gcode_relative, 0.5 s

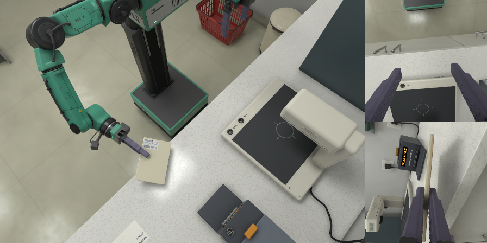R 469 -464 965, 96 16 -23, -20 -15 -97, 7. L 438 -6 1194, 0 0 -100, 0 100 0, 80. Camera 751 -511 1777, -31 25 -92, 71 70 -5

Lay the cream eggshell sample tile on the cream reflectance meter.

T1 G91 G1 X14.8 Y18.0 Z17.0 A0.0 B0.0 C0.0 S0.0
T2 G91 G1 X0.1 Y0.0 Z0.0
